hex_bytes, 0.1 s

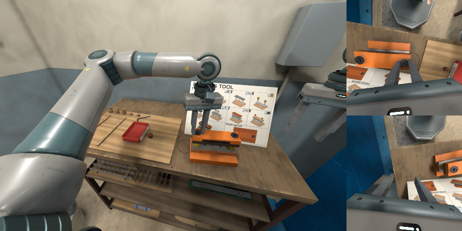R 458 279 305, 0 100 0, -88 0 47, 74. L 105 329 374, 0 100 0, -100 0 -10, 29. Base. Head 22 33. Camera 464, 0 55 83, 100 0 0

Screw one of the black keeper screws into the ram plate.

8008008008008008006C18007FF8007F6803AB6FFF800800800800800
